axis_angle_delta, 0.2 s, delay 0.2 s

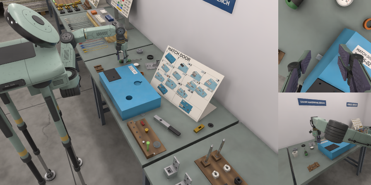R 673 250 133, 0 0 -100, 56 -83 0, 54. Base. Camera 156 -1061 1042, 34 66 -67, 89 -45 0

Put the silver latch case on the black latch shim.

position: 3.2 2.8 -0.2; rotation: 0.00 0.00 1.00 30.8
base: 0.0 0.0 0.0
